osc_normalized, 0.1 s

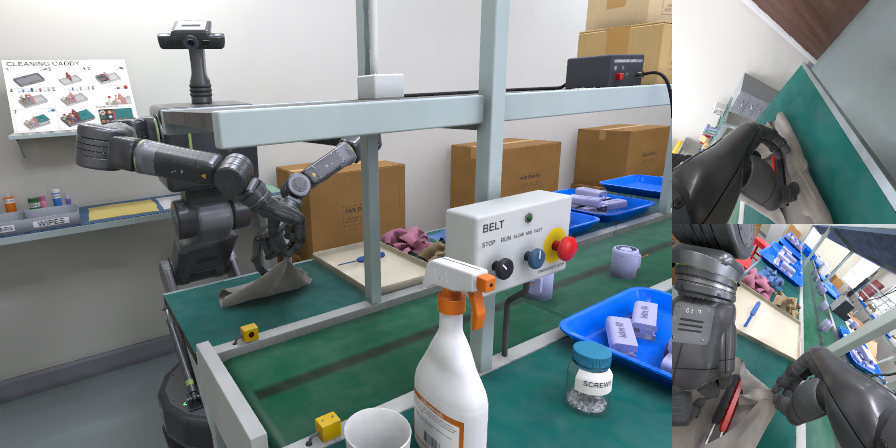R 547 18 116, 0 2 -100, 23 97 2, 0, tips 16 36 123, 23 47 124, 5 43 123, -10 43 56, -22 42 51. L 436 20 40, 31 -1 -95, -16 99 -6, 42, tips 14 -18 124, 24 -75 126, 7 -76 125, -9 -41 66, -21 -39 59. Base. Camera 1483 -398 461, -83 48 -27, 51 86 -5

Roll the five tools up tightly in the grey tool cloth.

[0.000, 0.000, 0.000, 0.000, 0.000, 0.000, 1.00, 0.000, 0.000, 0.000, 0.000, 0.000, 0.000, 0.000, 0.000, 0.000, 0.000, 0.000, 0.000, 0.000, 0.000, 0.000, 0.008, 0.000, -0.018, 0.000, 0.000, 0.000, 0.12, 0.000, 0.000, 0.000, 0.000, 0.000, 0.000, 0.000, 0.000, 0.000, 0.000, 0.000, 0.000, 0.000, 0.000, 0.000, 0.000, 0.000, 0.000]
